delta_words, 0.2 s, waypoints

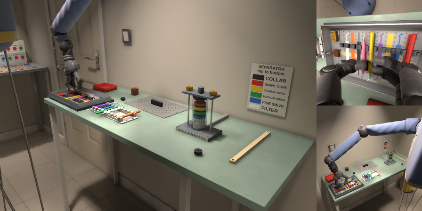R -473 368 1360, 20 95 -22, -69 30 66, 12, tips 0 -18 159, 15 16 160, -15 16 160. Base. Camera 1267, 0 32 95, 100 0 0

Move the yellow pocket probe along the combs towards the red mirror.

R right 3 down 4 near 2 tipnear 1 tipright 2t500500500i500500500m500500500 B500500500
